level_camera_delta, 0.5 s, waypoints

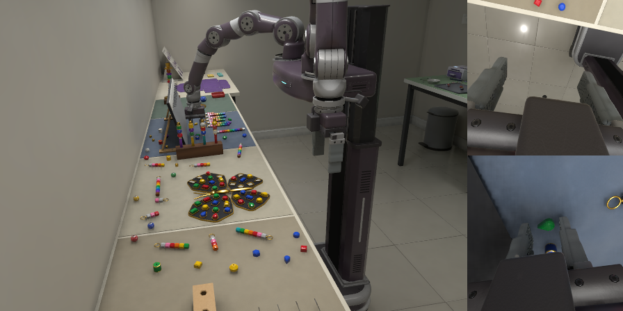R -216 572 1659, 1 100 0, 100 -1 7, 37. L 202 358 783, 0 100 0, -14 0 99, 94. Base. Camera 599, -2 40 92, 100 6 0

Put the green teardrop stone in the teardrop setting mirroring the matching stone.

R500511499500500500500 L500500500500500500500 B500500500
